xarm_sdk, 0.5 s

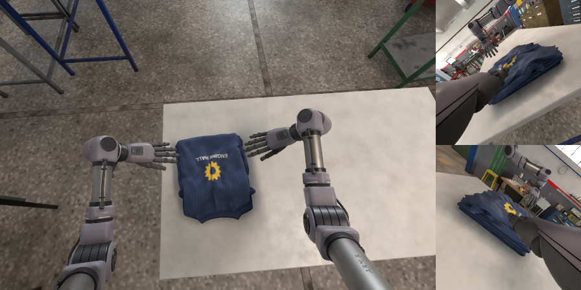R 483 -228 83, -3 10 -99, -11 99 11, 30, tips 56 104 74, 30 143 97, 5 153 102, -20 145 98, -44 122 85. L 451 247 83, 1 -11 -99, -11 99 -11, 30, tips 56 -104 74, 30 -143 97, 5 -153 102, -20 -145 98, -44 -122 85. Base. Camera 216 -2 870, 36 -2 -93, -4 -100 0
right.set_servo_cartesian([482.8, -227.5, 83.2, 173.9, -0.9, -173.7])
right.set_gripper_position(262)
right.move_thumb(55.5, 103.7, 74.3)
right.move_index(30.3, 143.3, 97.1)
right.move_middle(5.0, 153.3, 101.8)
right.move_ring(-20.1, 144.7, 97.7)
right.move_little(-44.3, 122.2, 85.0)
left.set_servo_cartesian([450.6, 246.8, 82.8, -173.5, -0.3, -173.4])
left.set_gripper_position(261)
left.move_thumb(55.7, -103.7, 74.1)
left.move_index(30.3, -143.2, 96.9)
left.move_middle(5.0, -153.3, 101.7)
left.move_ring(-20.1, -144.9, 97.7)
left.move_little(-44.3, -122.2, 85.5)
base.move(0.0, 0.0, 0.0)

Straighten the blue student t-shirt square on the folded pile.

right.set_servo_cartesian([480.3, -254.2, 110.2, 172.2, -0.3, -179.1])
right.set_gripper_position(259)
right.move_index(30.2, 143.3, 97.2)
right.move_middle(5.0, 153.5, 102.5)
right.move_ring(-19.9, 143.8, 97.6)
right.move_little(-44.1, 122.4, 84.9)
left.set_servo_cartesian([446.0, 270.0, 109.6, -171.7, -0.1, -169.8])
left.set_gripper_position(260)
left.move_thumb(55.8, -103.8, 74.2)
left.move_index(29.9, -142.7, 96.6)
left.move_middle(5.0, -153.3, 101.6)
left.move_ring(-19.7, -144.9, 97.6)
left.move_little(-44.2, -121.8, 85.0)
base.move(-0.1, 0.0, 0.0)
